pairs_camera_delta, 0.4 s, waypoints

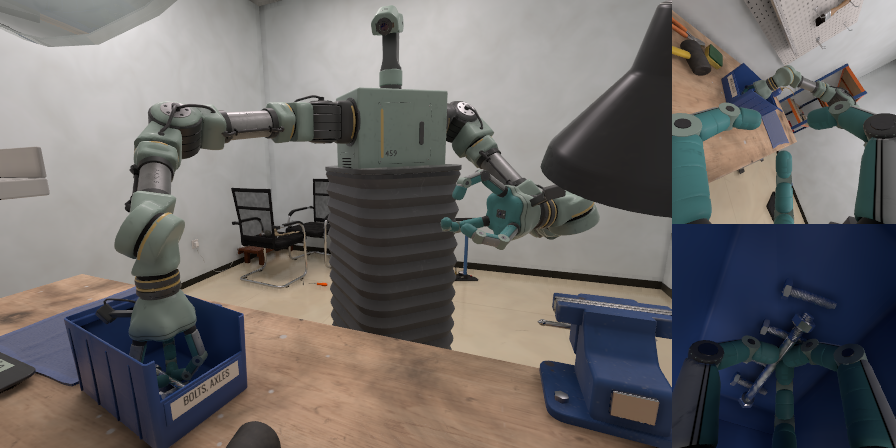R -259 248 538, 3 98 20, 54 -19 82, 2, tips 0 -14 131, 5 4 132, -5 4 132. L 193 -13 555, -97 5 -25, 0 -98 -19, 50, tips 0 33 134, 28 -16 134, -28 -16 134. Camera 354, -3 -98 -20

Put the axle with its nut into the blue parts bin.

R: position x=+0 y=+0 z=+0 rotation rx=+0.0 ry=+0.0 rz=+0.0 grip=-2 thumb thumb_x=+0 thumb_y=+7 thumb_z=-4 index index_x=-9 index_y=-6 index_z=-7 middle middle_x=+9 middle_y=-6 middle_z=-7 | L: position x=+0 y=+0 z=-1 grip=+1 thumb thumb_x=+0 thumb_y=+0 thumb_z=+0 index index_x=+0 index_y=+0 index_z=+0 middle middle_x=+0 middle_y=+0 middle_z=+0
